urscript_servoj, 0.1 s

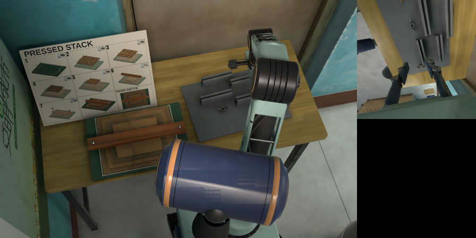R joints 24 23 4 112 -13 44 -105, 444 -192 888, -1 -13 -99, 100 7 -2, 52. Torso joints 291. Camera -247 237 2163, 44 -10 -89, -21 -98 0
servoj([0.4153, 0.3937, 0.0695, 1.9493, -0.2193, 0.7750, -1.8344])
rq_move(158)
set_torso([0.291])

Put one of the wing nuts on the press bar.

servoj([0.5619, 0.4852, 0.0939, 1.8486, -0.1417, 0.7873, -2.0361])
